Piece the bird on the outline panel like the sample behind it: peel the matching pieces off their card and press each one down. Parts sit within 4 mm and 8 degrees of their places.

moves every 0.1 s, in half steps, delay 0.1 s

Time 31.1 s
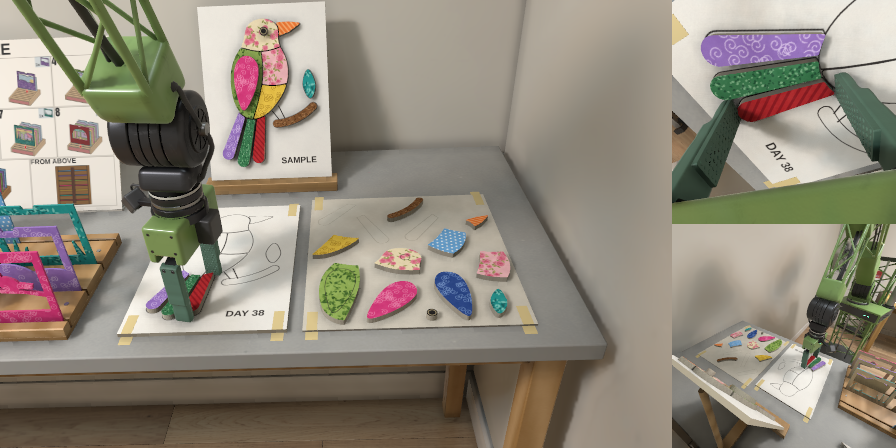C534 R445627394500600500522500598087e436466332

hold
R500490500
R500482500
R499486498
R498496497
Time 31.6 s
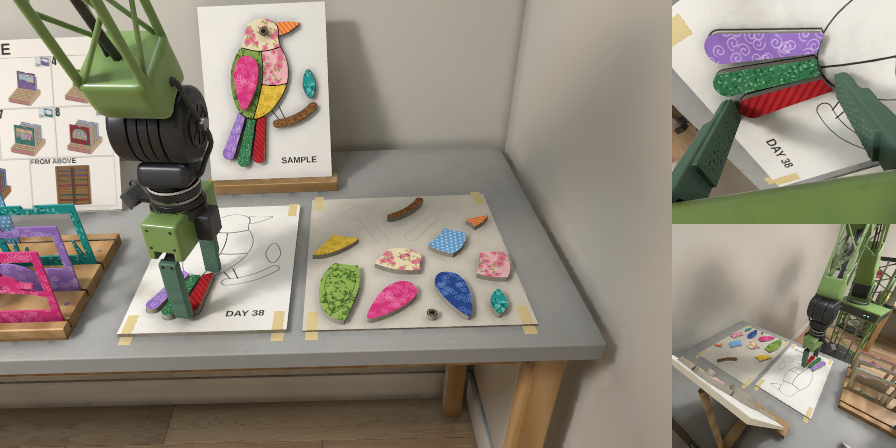C534 R445625394500600500522500598087e436465331

R498502497
hold
hold
R500500500500500500460
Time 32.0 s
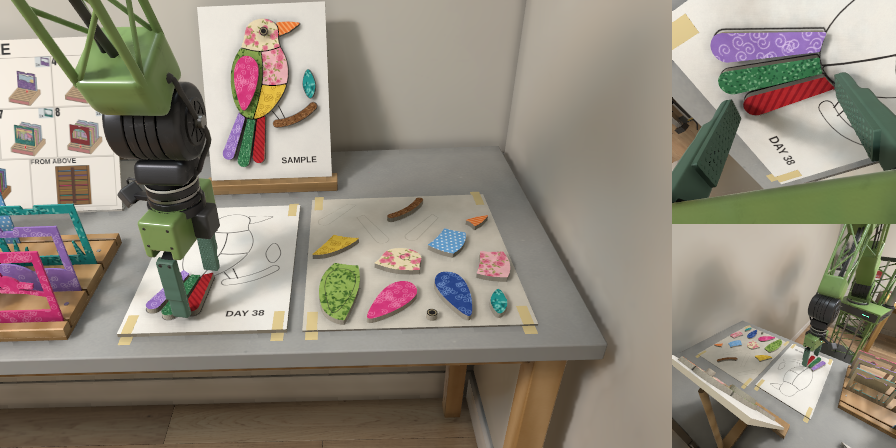C534 R444625394500600500522500598087e436464330

R500500500500500500460
R500500500500500500460
R500500500500500500460
R500500500500500500467
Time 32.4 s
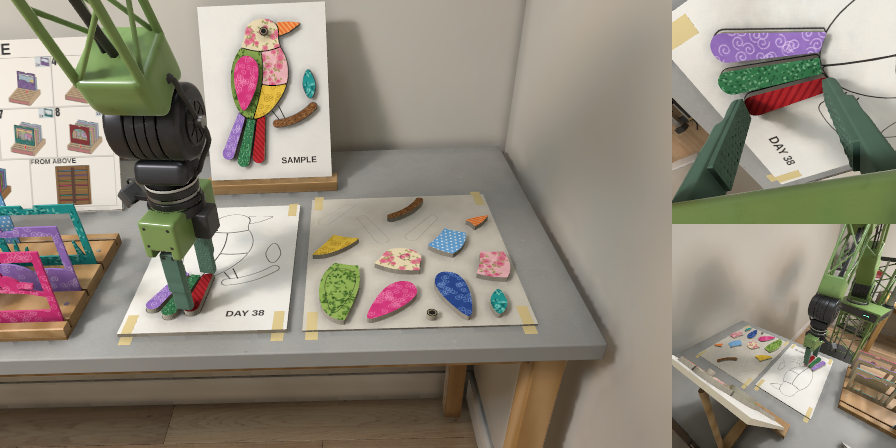C534 R444625394500600500522500598059e436464331

hold
hold
hold
R500506500
R500518500
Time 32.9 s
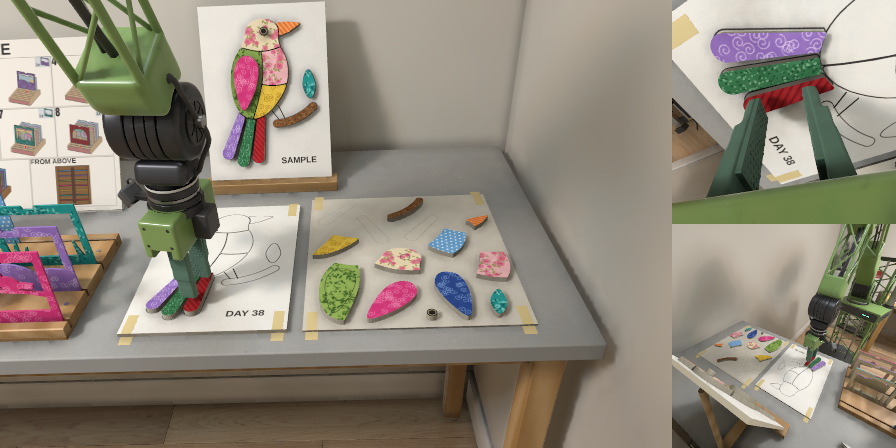C534 R444625394500600500522500598033e436465331

R500524500
R500518500
R502510499
hold
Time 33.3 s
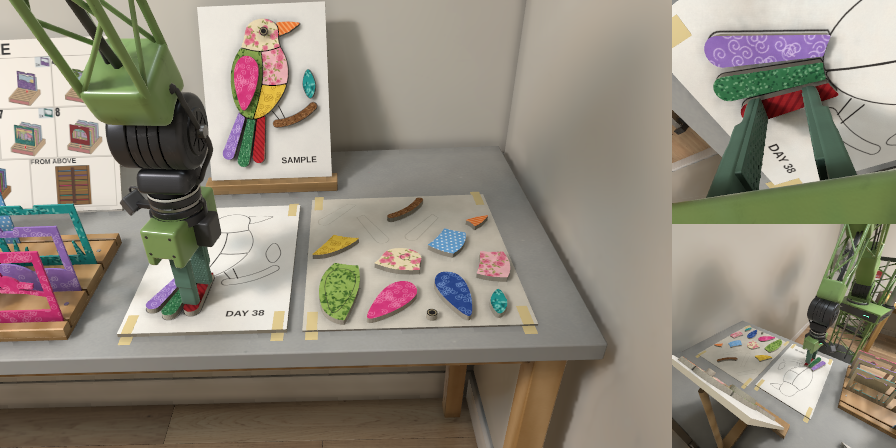C534 R444628394500600500522500598033e436467332

R500510500
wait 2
R500502500
R500494500
R504486502500506500500
R509478504500514500500
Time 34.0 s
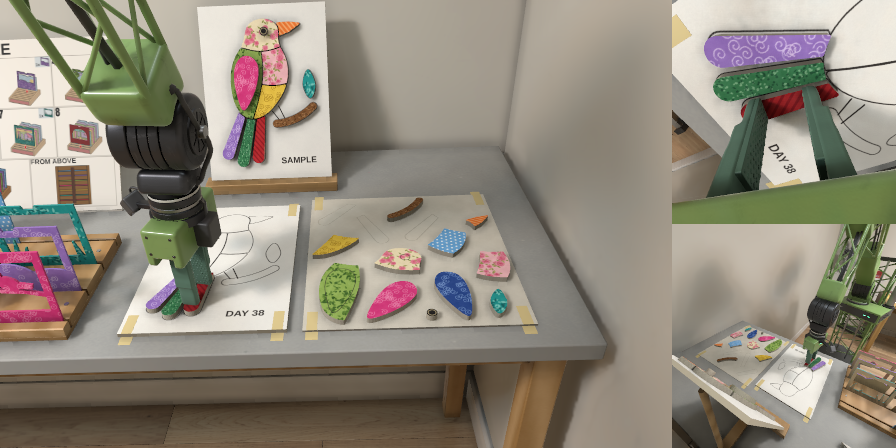C534 R444627393500600500522500598033e436466332

R514474508500524500500
R519472512500532500512
R524480516500536500500
R527492516500538500500
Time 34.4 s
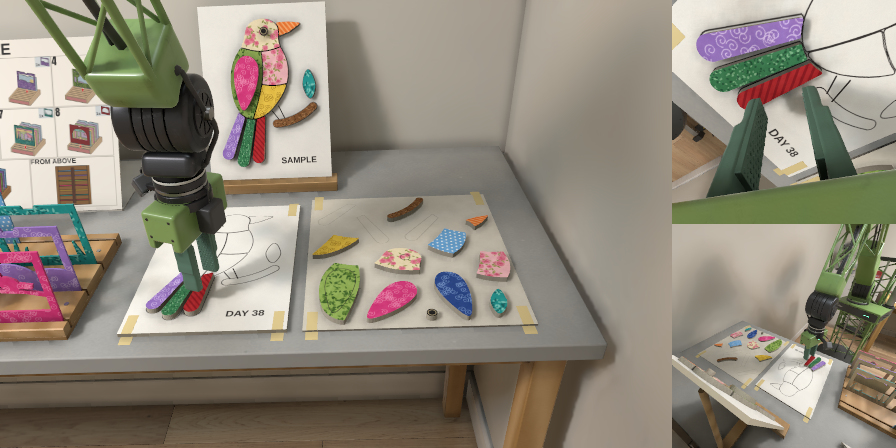C534 R447622395500600500538500592036e438464330

R528498515500538500500
R529500517500538500500
R529500517500538500500
R529502517500538500500
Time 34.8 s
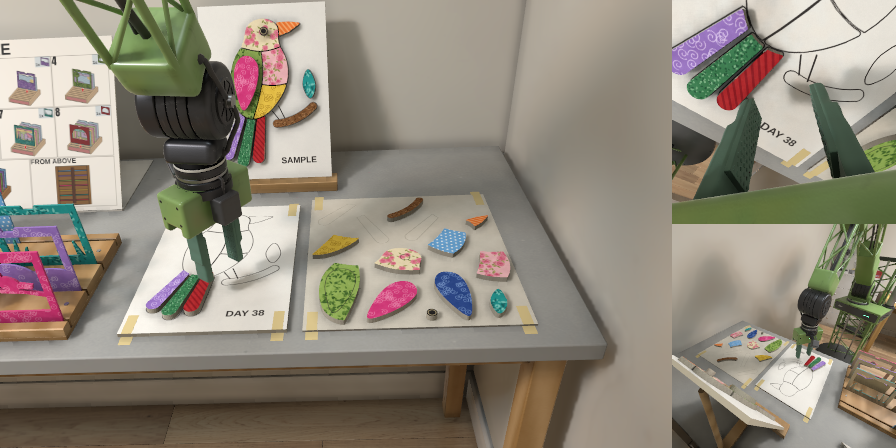C534 R454621399500600500566500575045e443466330

R529498517500538500500
R529500517500536500500
R529500517500536500500
R529500517500538500500
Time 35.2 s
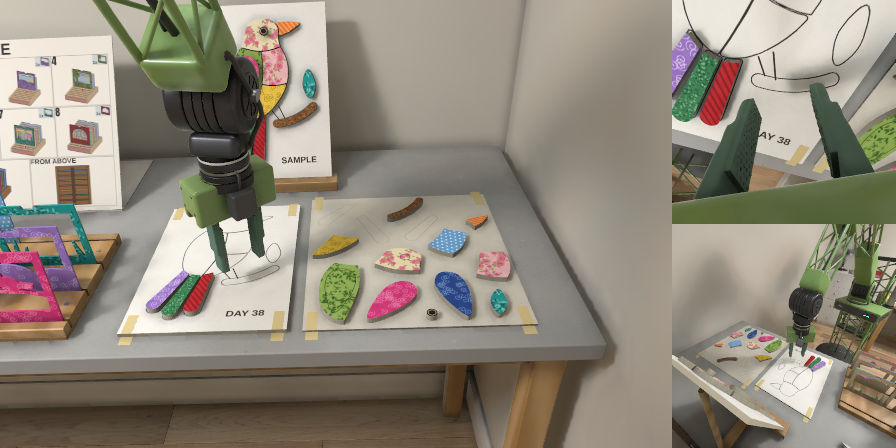C534 R460621402500600500583500556045e446467331

R528500515500538500500
R528502515500536500500
R529502517500536500500
R529500517501538497500
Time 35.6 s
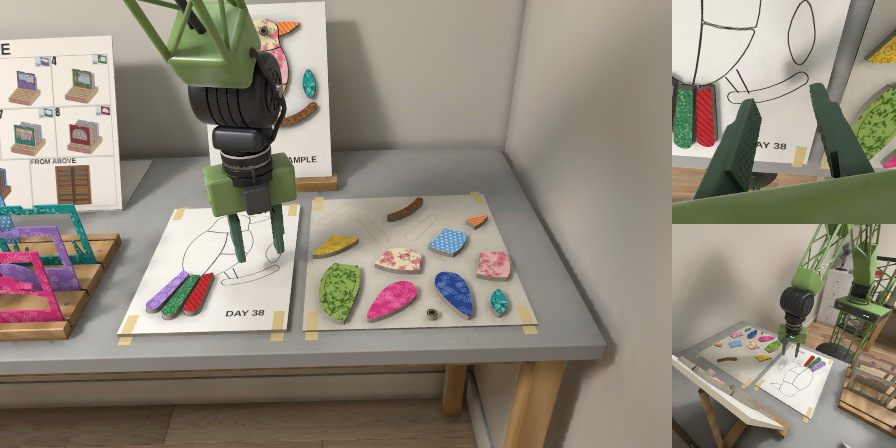C534 R466621406499600500595501531045e450470333

R528498515501538497500
R529498517500538500500
R530502519500538500500
R528502515500536500500
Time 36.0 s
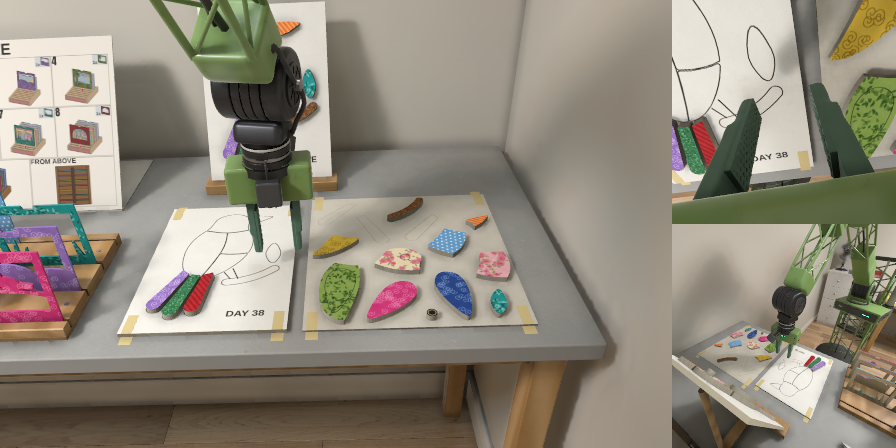C534 R474621410500600500600500498045e454473334

R528500515500536500500
R529500517500538500500
R529500517500538500500
R528500515500536500500
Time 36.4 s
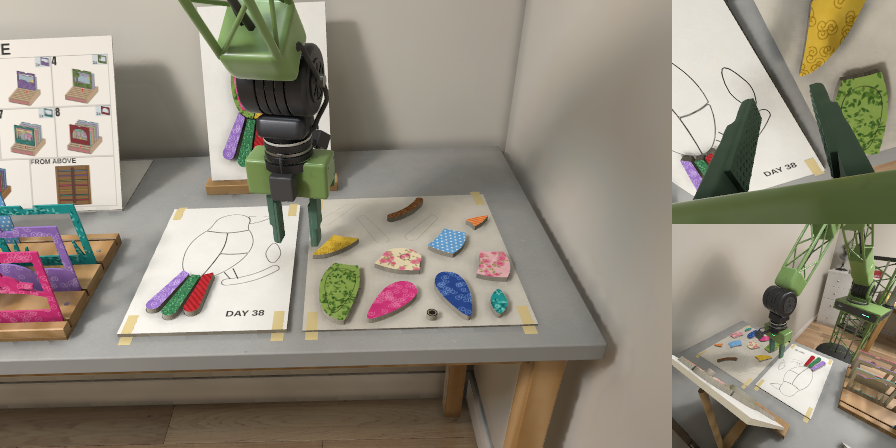C534 R479621413500600500596500473045e457476335

R529500517502536499500
R529502517502538499500
R529500517500538500500
R528500515500538500500
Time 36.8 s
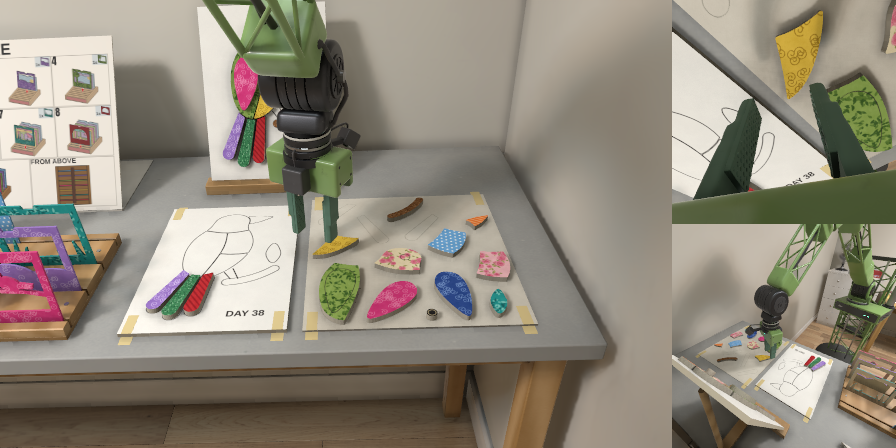C534 R486621418500600500583500444045e462480337

R524506516500538500500
R519512512500536500500
R515516509500530500500
R510512505502524499500
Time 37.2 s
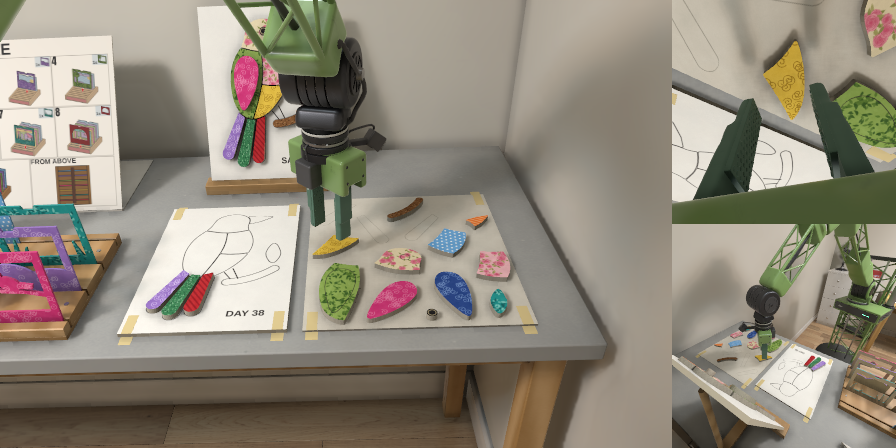C534 R491622420500600500566500425045e464483338

hold
R500502500500504500500
hold
hold
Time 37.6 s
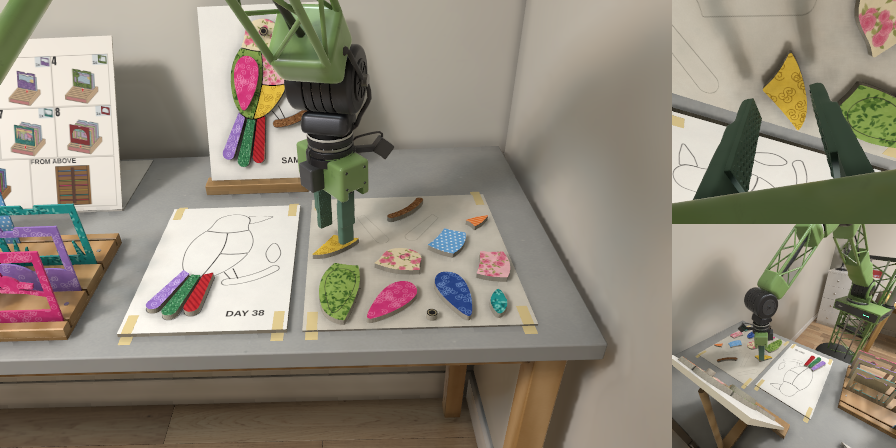C534 R492624421500600500558500418045e465484339

R501512497
R501524497
R502528499
R500522500
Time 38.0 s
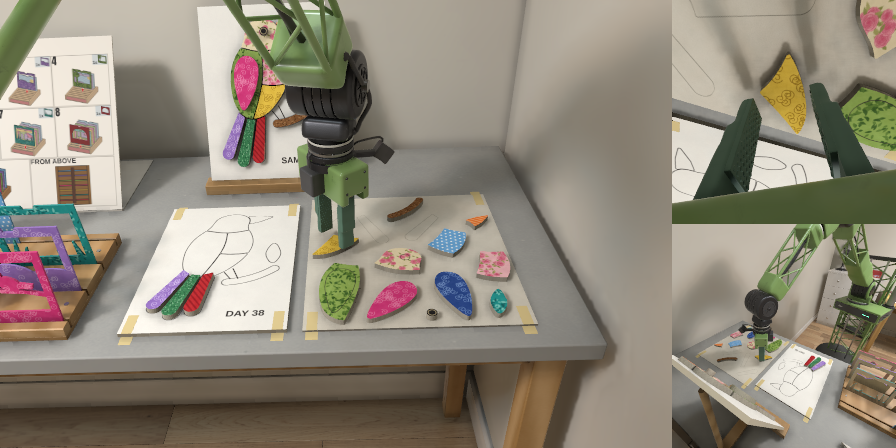C534 R492626421500600500558500418045e465485339

R500512500
R500506500
hold
R500500500500500500486
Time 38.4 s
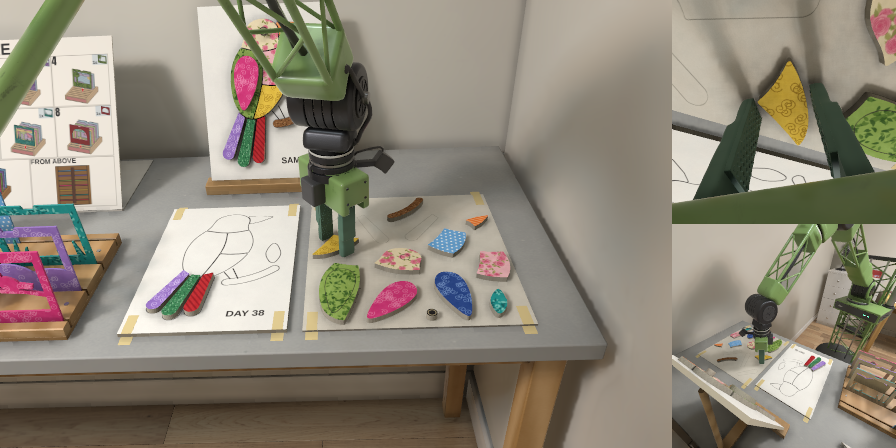C534 R492629421500600500558500418045e465487340

hold
R500500500
hold
hold
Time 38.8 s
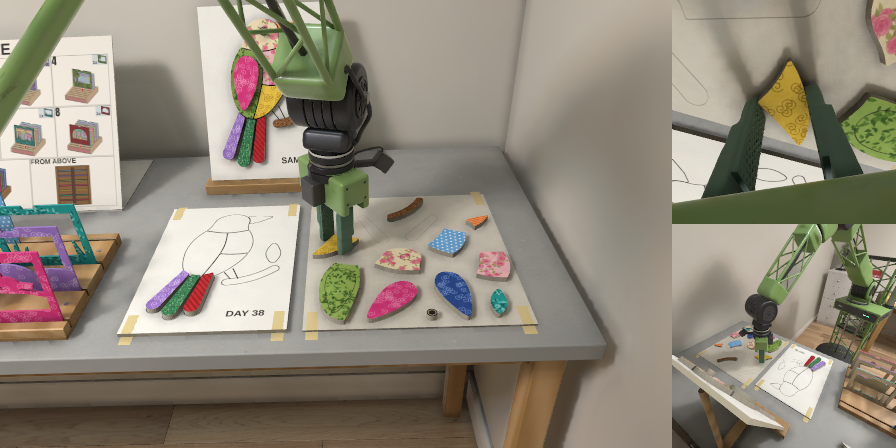C534 R492629421500600500558500418037e465487340

R500500500500500500492
hold
hold
R500496500
R497492499
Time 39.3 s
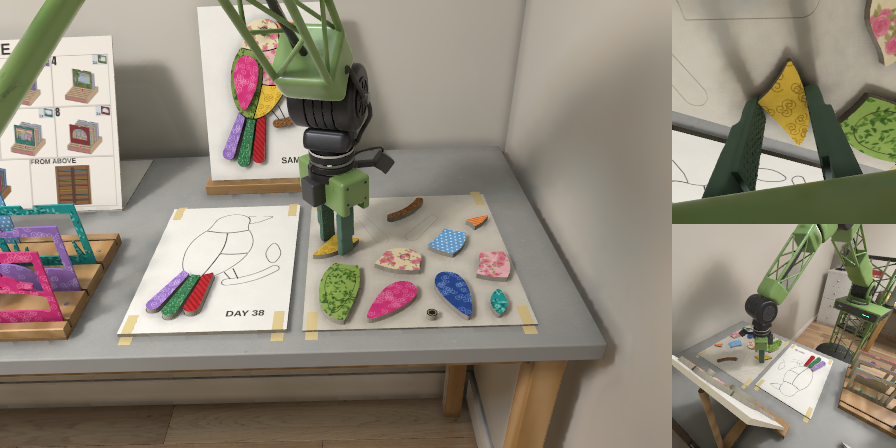C534 R492629421500600500558500418037e466487340

R487484498500498500500
R475478497500494500500
R455474492500490500500
R436474488500488500500
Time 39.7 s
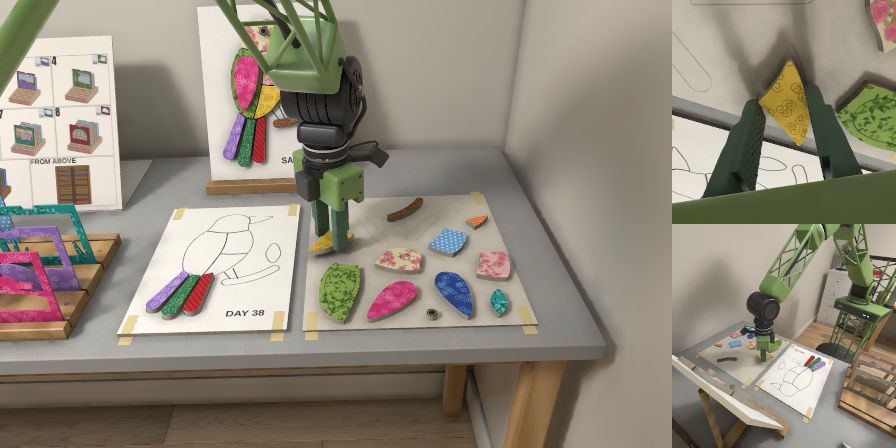C534 R490626420500600500559500419037e463485339

R416478486500486500500
R407484482498486501500
R402496483498486501500
R404506482500486500500
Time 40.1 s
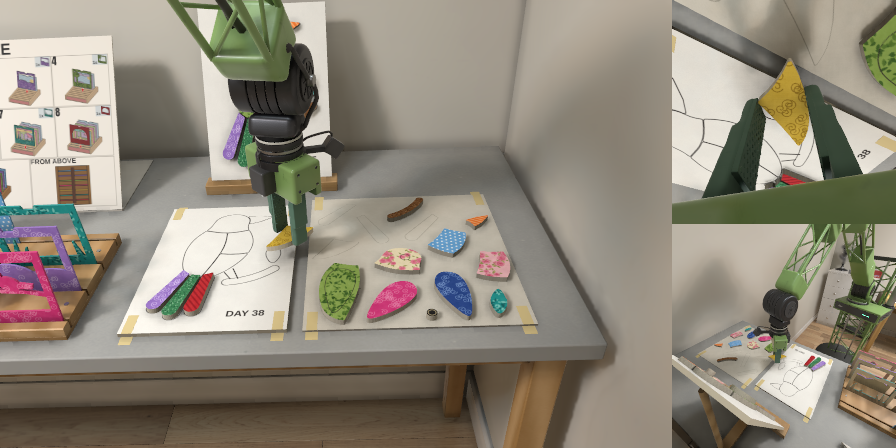C534 R473622417500600500567500426037e453477337

R416514486500488500500
R430514489500488500500
R451514493500488500500
R470512493498490501500
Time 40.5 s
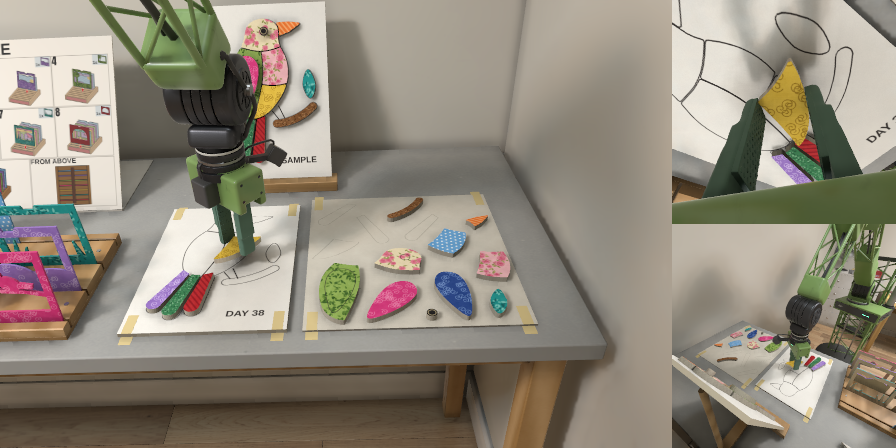C534 R454624414500600500574500433037e441475338

R488506496
R496502500
hold
hold
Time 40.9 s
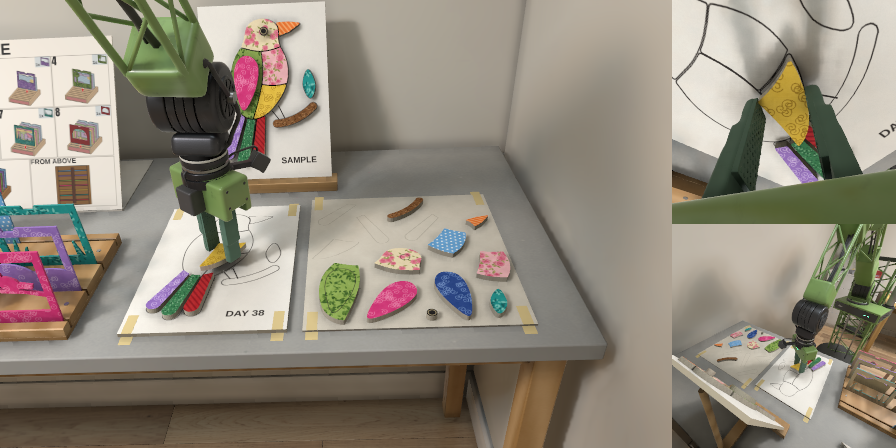C534 R450626413500600499577500436037e439475338

R500504500
R499508498
R499512498
R500512500
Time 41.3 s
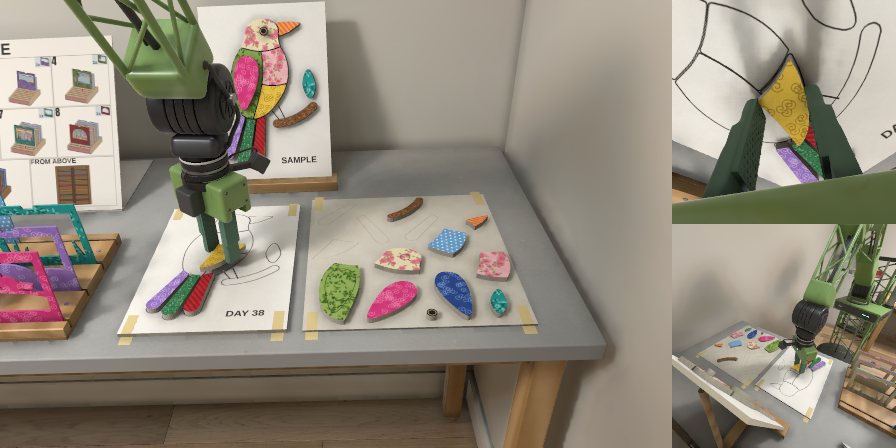C534 R450627413500600499577500436037e439476339

R501512502
R500508500
R500504500
R500502500502500499510
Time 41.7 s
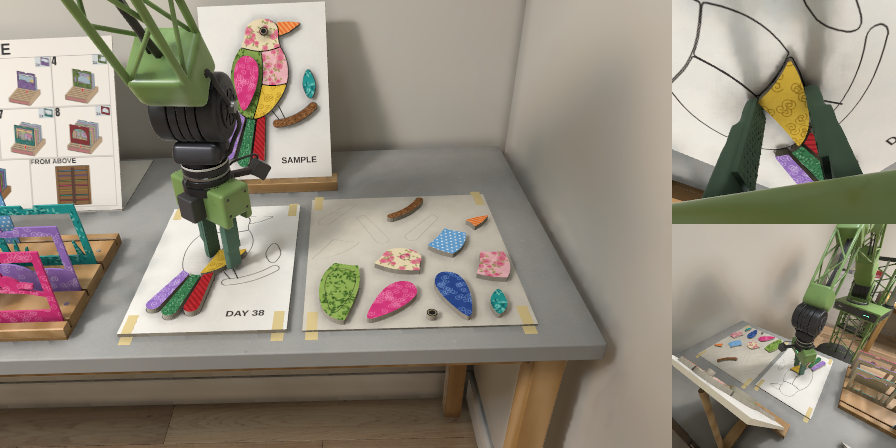C534 R450629413500600499577500436037e439477340

R500502500500500500505
hold
hold
hold
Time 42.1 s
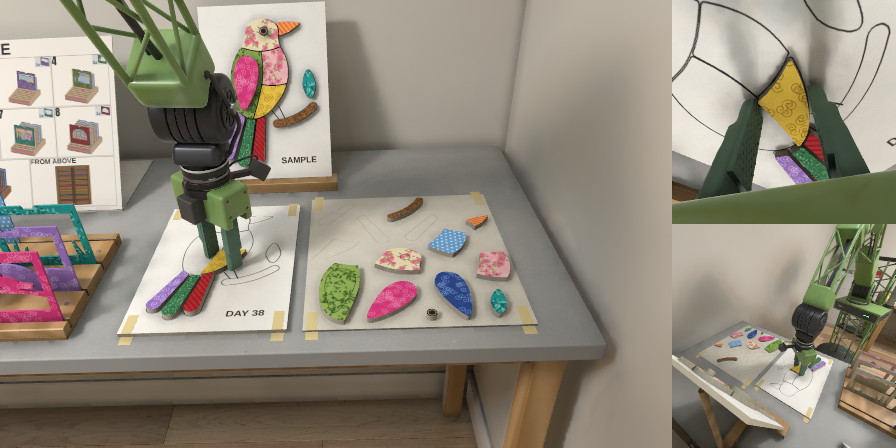C534 R450629413500600500577500436042e439477340

hold
R500490500
R500482500
R501486494
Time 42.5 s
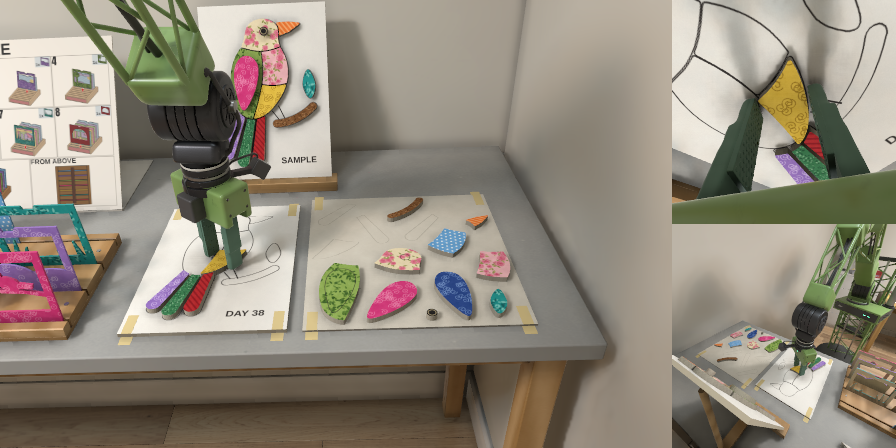C534 R450628413500600500577500436042e439476339

R501496490
hold
hold
R500502500500500500460
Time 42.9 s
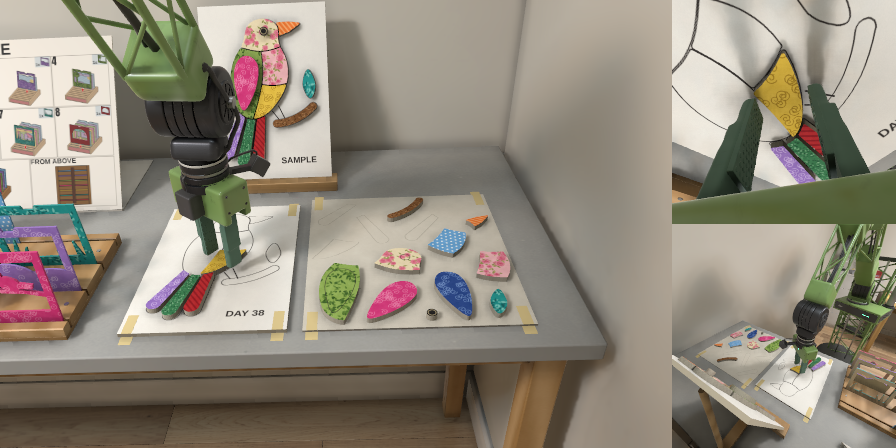C534 R450626412500600500577500436042e439475338

hold
hold
hold
hold
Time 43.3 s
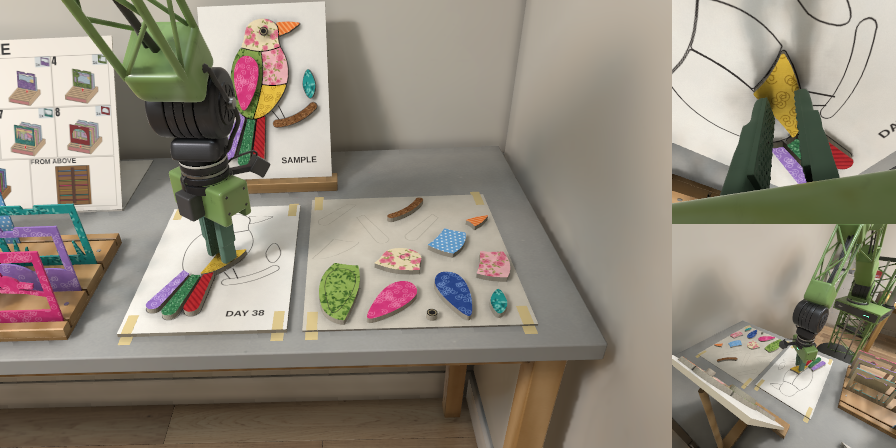C534 R450627412500600500577500436013e439475338

hold
hold
R500508500
R500518500
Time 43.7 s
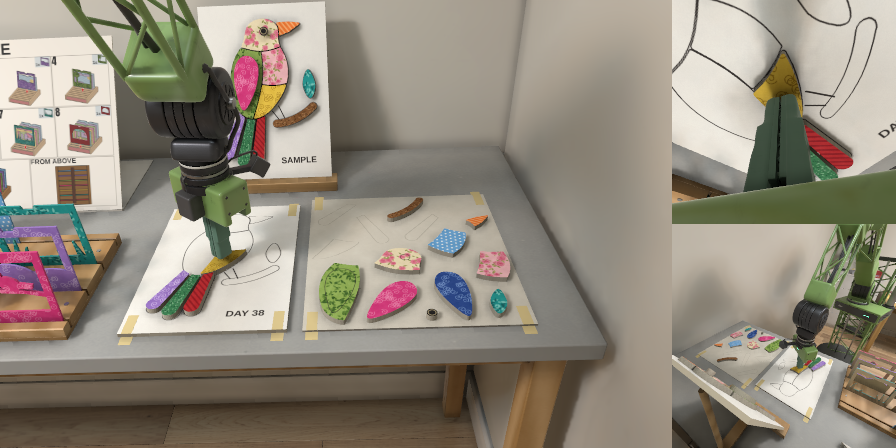C534 R450627412500600500577500436000e439475338

R500520500
R500514500
R500510500
hold
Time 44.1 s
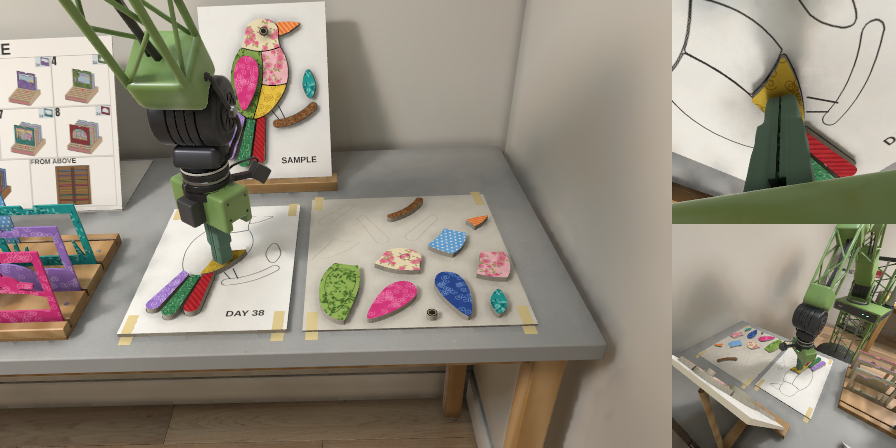C534 R450629412500600500577500436000e439476339

hold
R500502500
R502494499
R511486495500494500500
R527478490500488500500
R548472482500480500500
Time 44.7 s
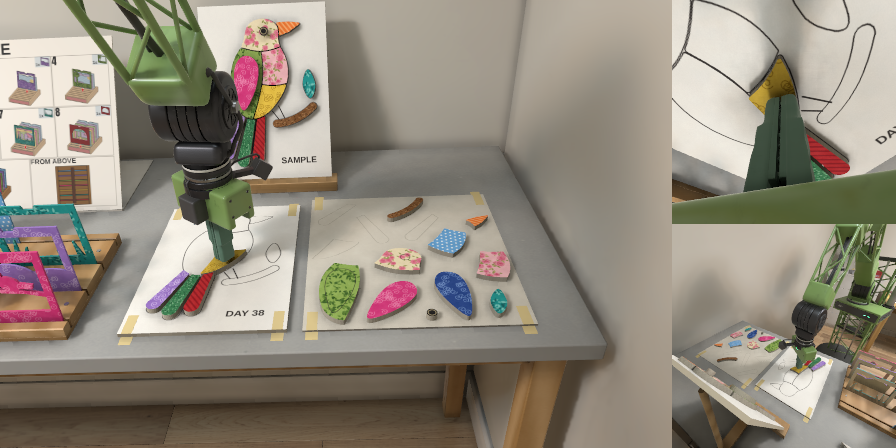C534 R452627411500600500579500439000e440475339

R565468476500474500522
R583474470500472500500
R595484467500470500540
R601488466500470500531
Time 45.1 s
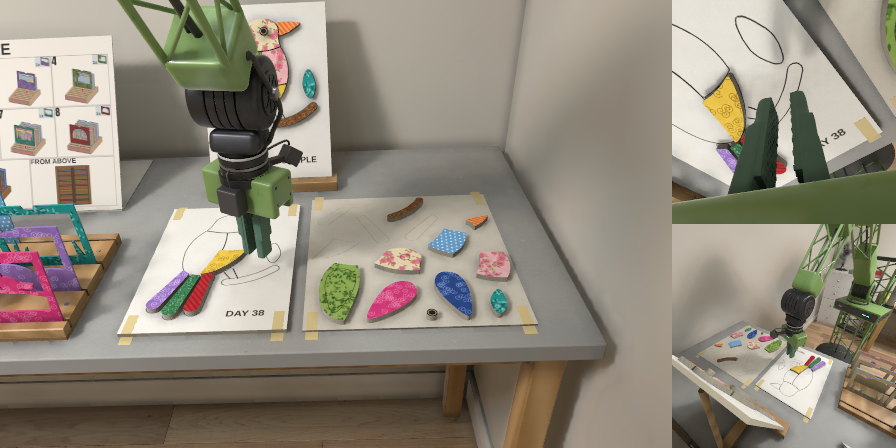C534 R470621404500600500591500458027e452470332

R598492465500470500535
R587504470500470500500
R571512475500470500500
R551514483499474498500
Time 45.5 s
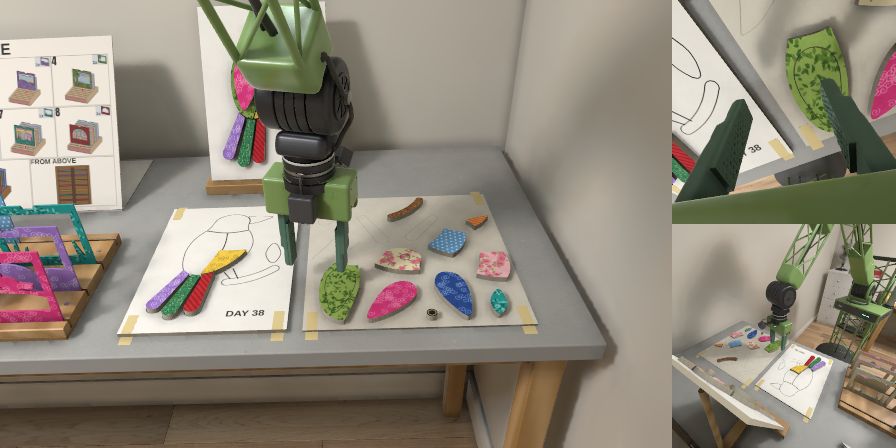C534 R487621398500600500597501477062e462469328

R530512488499482498500
R513506494500490500500
hold
R500500500
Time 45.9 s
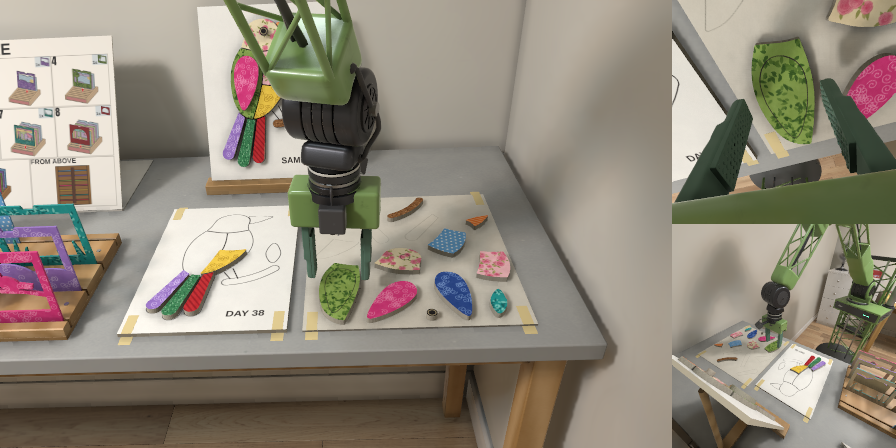C534 R493623396500600500599500489062e467470328

hold
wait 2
R498498501
hold
R498500501
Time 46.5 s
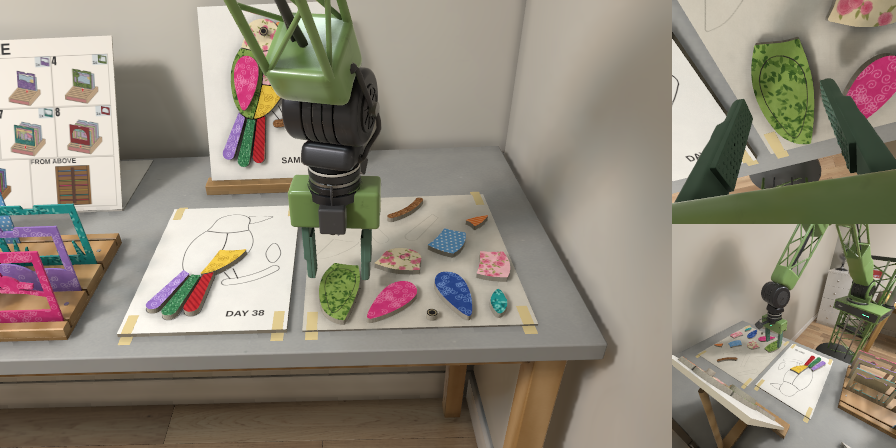C534 R493623396500600500599500489062e467470327

hold
hold
hold
R500512500
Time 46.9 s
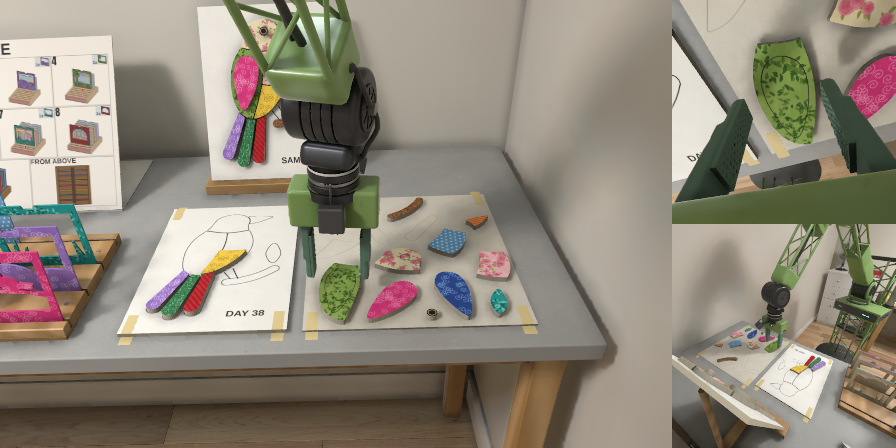C534 R493623396500600500599500489062e467470328

R502524499
R503528501
R500520500
R498512501
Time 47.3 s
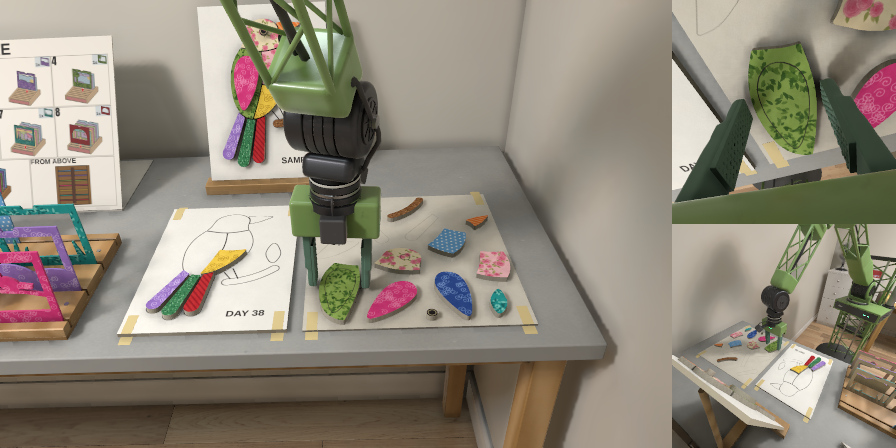C534 R493627396500600500599500489062e468473329

R500506500
hold
R500500500500500500487
hold
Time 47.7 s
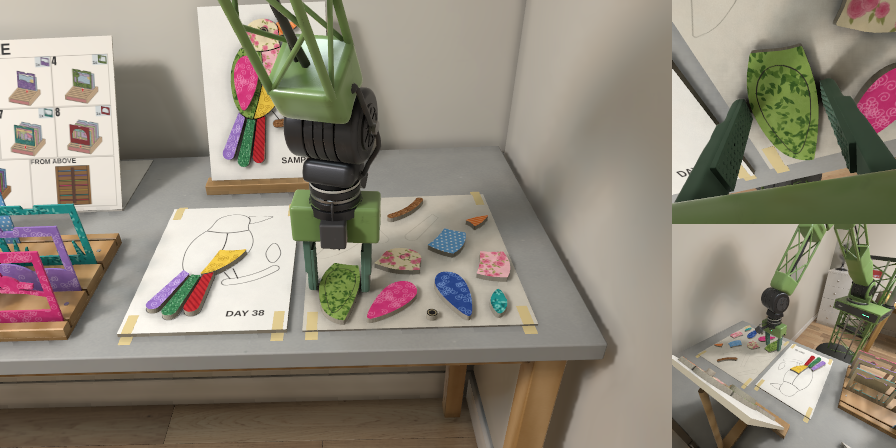C534 R493629396500600500599500489062e468474330

hold
R500500500
hold
R500500500500500500493
R500500500500500500504
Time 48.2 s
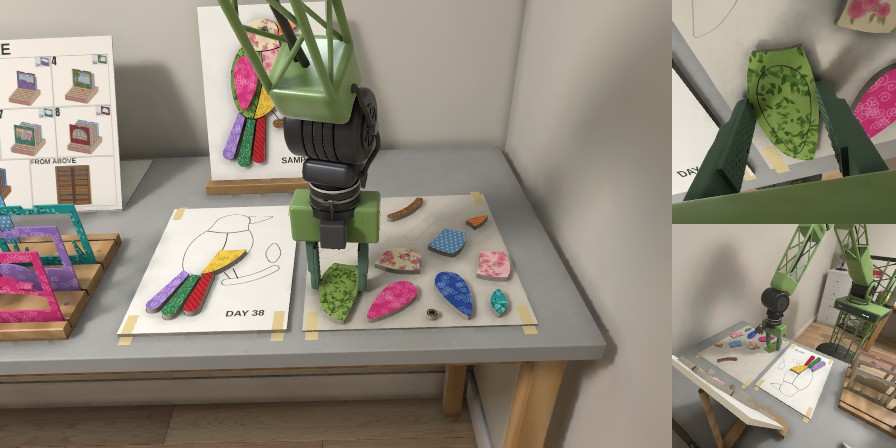C534 R493629397500600500599500489054e468474330

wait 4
R500496500
R498492501
R489484505
R475478513
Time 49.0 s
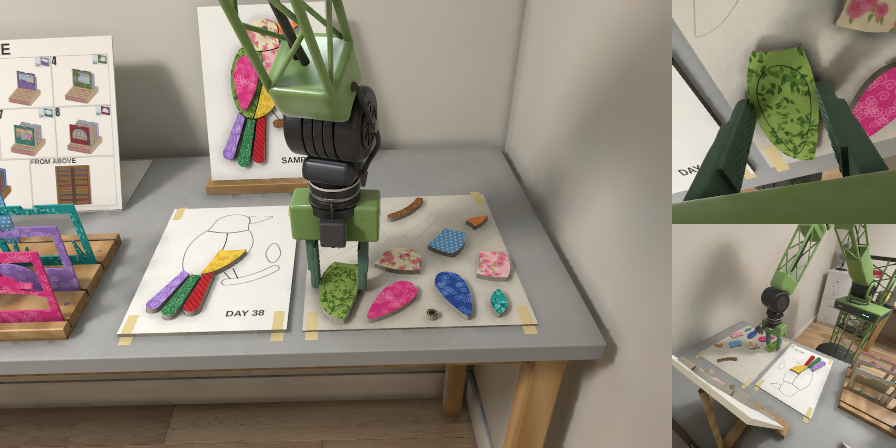C534 R493627397500600500599500489054e467473330

R455474523
R437476532
R418478539
R408482545
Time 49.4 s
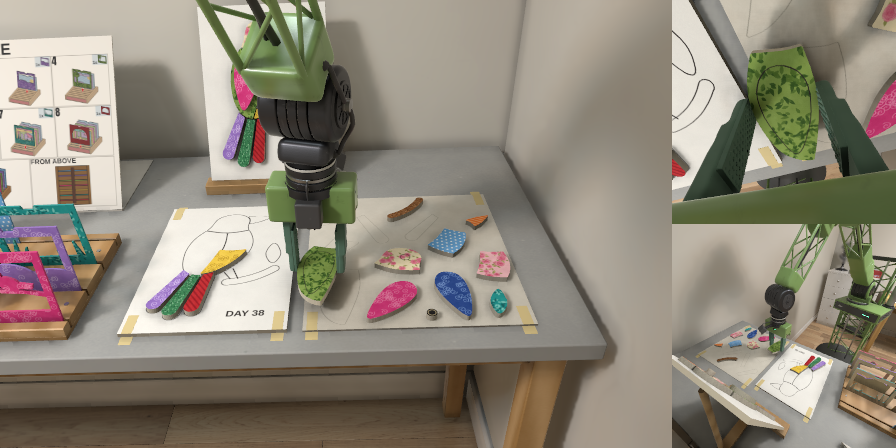C534 R484623401500600500599500489054e461471330

R403490548
R403498548
R405504547
R406510546
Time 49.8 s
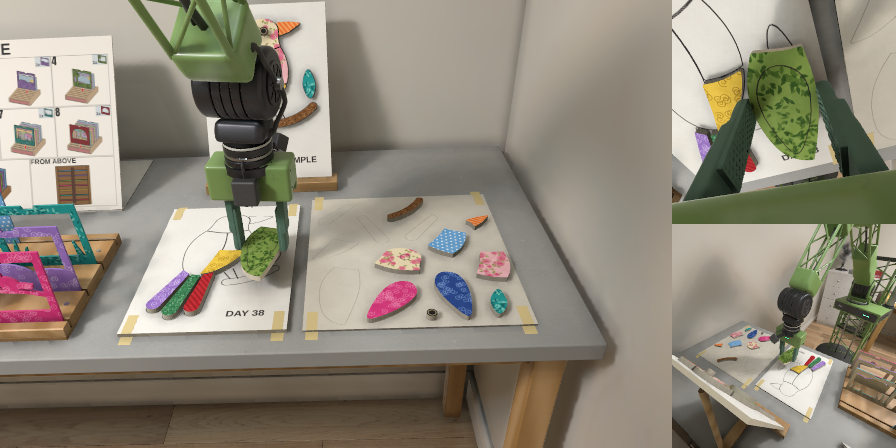C534 R463620411500600500599500489054e447472335

R418514542
R431516533
R451514523
R469512515
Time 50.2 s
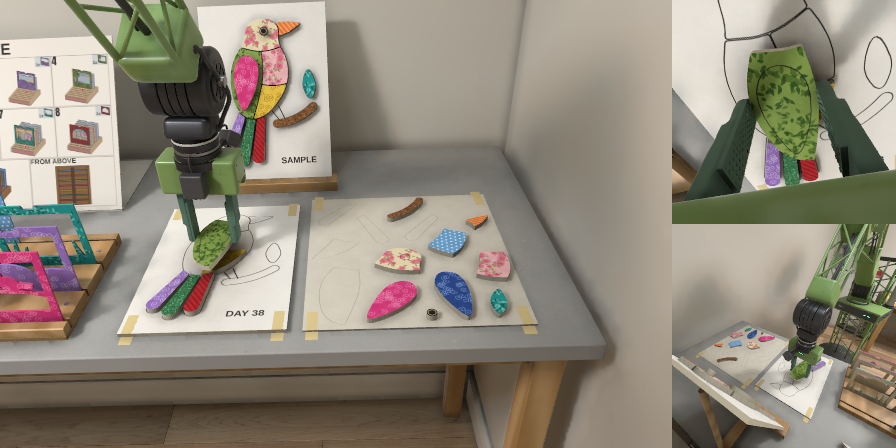C534 R445623420500600500599500489054e435477340

R486508508
hold
hold
R502498499
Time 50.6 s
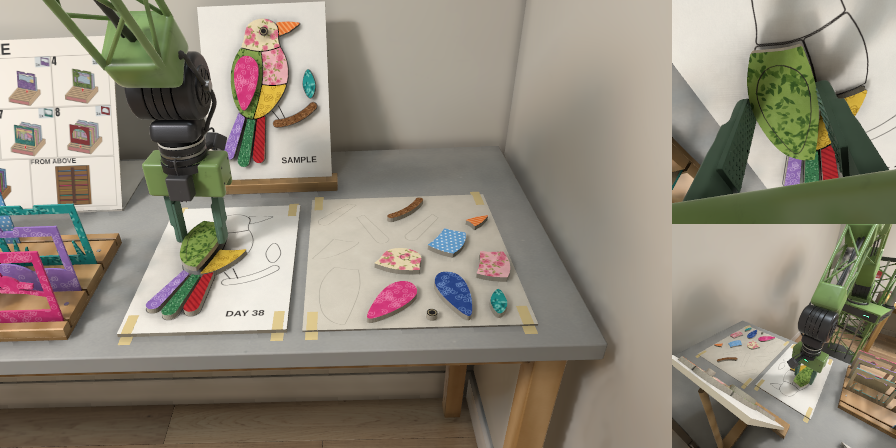C534 R441625422500600500599500489054e433479342

hold
hold
R500504500
R500508500
R500512500
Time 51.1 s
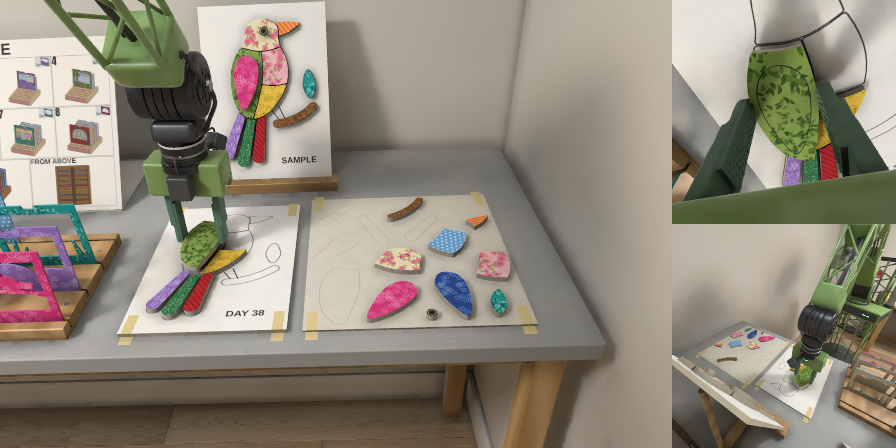C534 R441625422500600500599500489054e433479342

R500512500
R500510500
R500508500
hold
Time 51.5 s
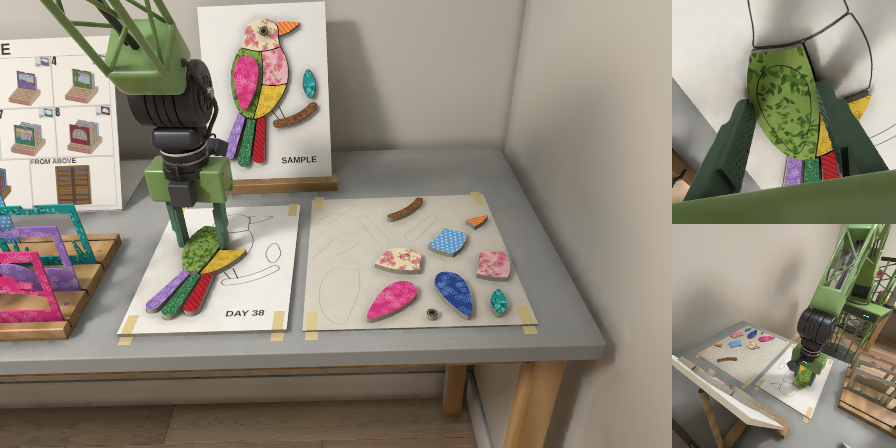C534 R441627422500600500599500489054e433480343

R500502500500500500510
R499500498500500500505
hold
R500500500
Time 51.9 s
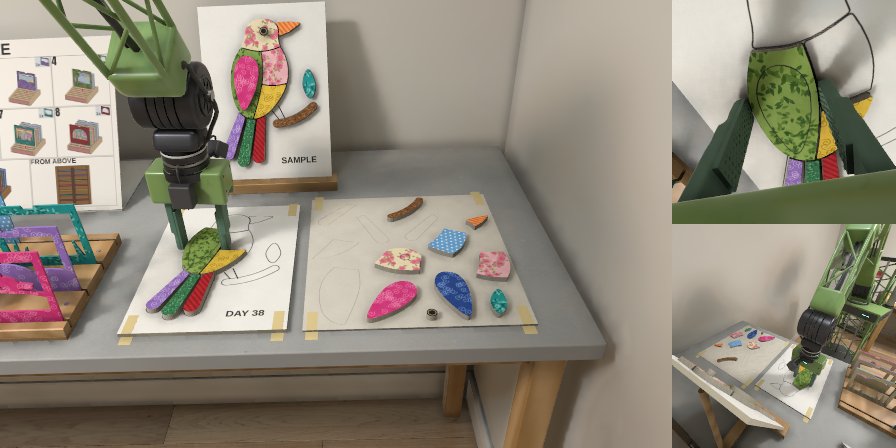C534 R441628422500600500599500489060e433481343

hold
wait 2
R500492500
R499484498
R499486491
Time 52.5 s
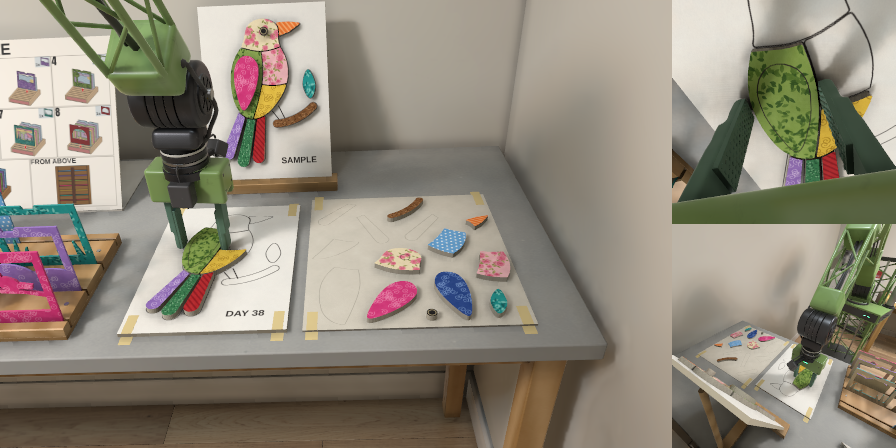C534 R441627422500600500599500489059e433480343

R499496484
R502500487
hold
hold
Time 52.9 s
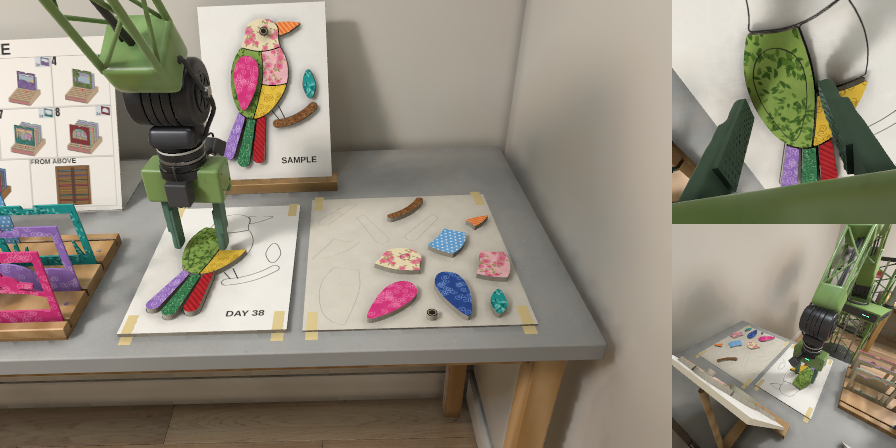C534 R441626420500600500599500489059e433478341

R500500500500500500460
R500500500500500500460
R500500500500500500460
R500500500500500500470
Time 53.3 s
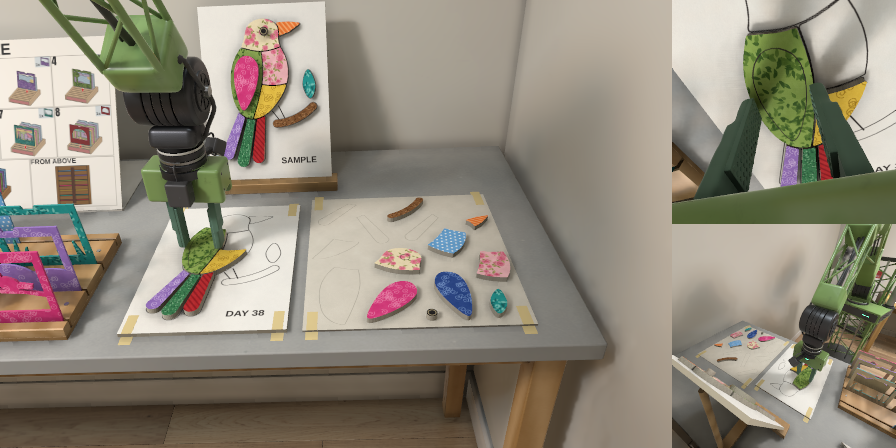C534 R441626420500600500599500489031e433478341

hold
hold
R500502500
R500512500
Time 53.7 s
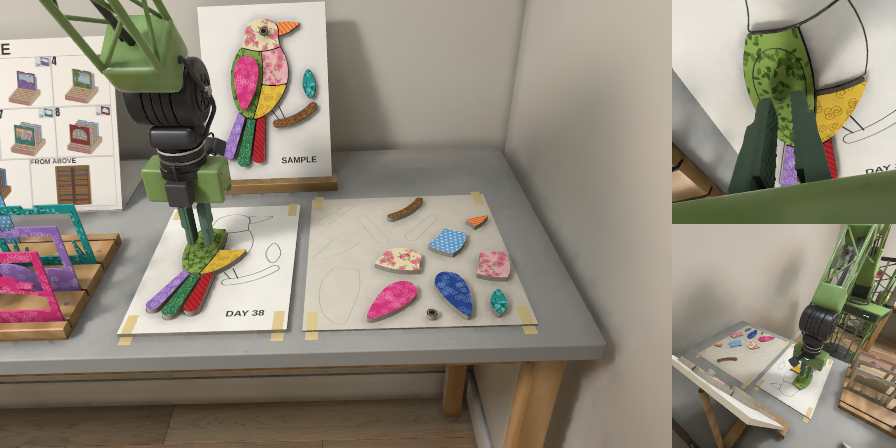C534 R441626420500600500599500489015e433478341

R500520500
R500520500
R500512500
R500510500
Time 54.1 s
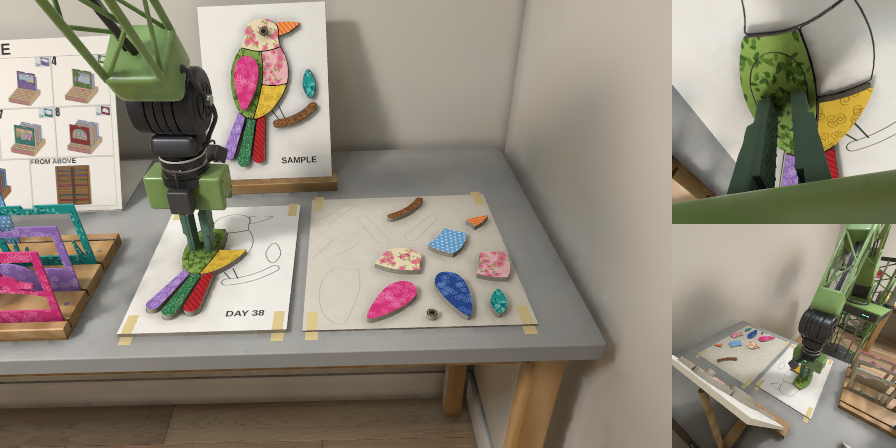C534 R441629420500600500599500489014e433480342

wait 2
R498502501
R501494502
R512484500
R528478497500502500500
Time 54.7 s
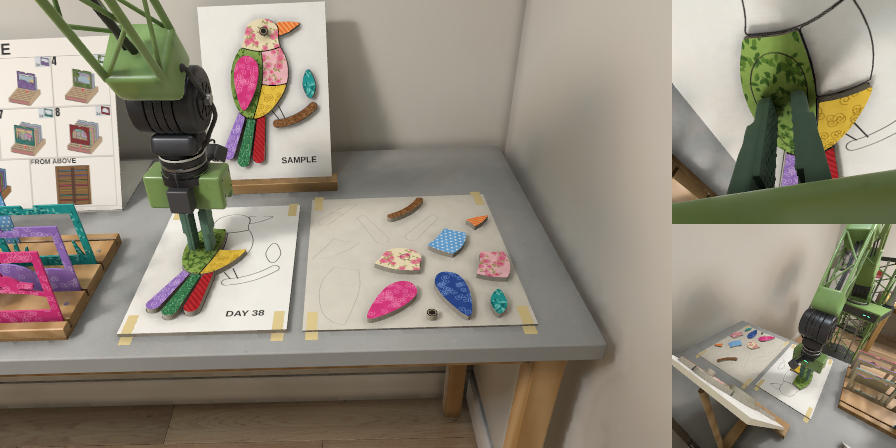C534 R442627420500600500599500489015e434479342

R551472492500504500500
R573470488500506500522
R591474484500506500500
R604486482500506500534
